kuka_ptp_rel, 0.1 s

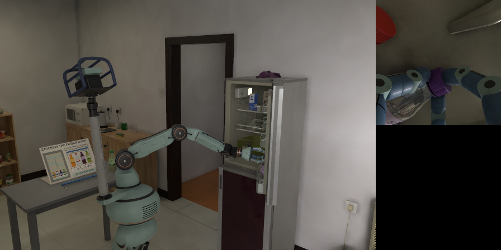R joints 128 65 59 52 -32 21, -651 -636 1129, -89 -44 -9, -42 75 51, 20, tips 0 -19 146, 12 6 146, -19 11 145. Torso joints 290. Base. Camera -1555 1153 1761, 64 -74 -21, -75 -66 0

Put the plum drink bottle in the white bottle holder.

PTP_REL {A1 -0.02, A2 0.20, A3 0.04, A4 -0.27, A5 -0.17, A6 0.33}
GRIP(5.7)
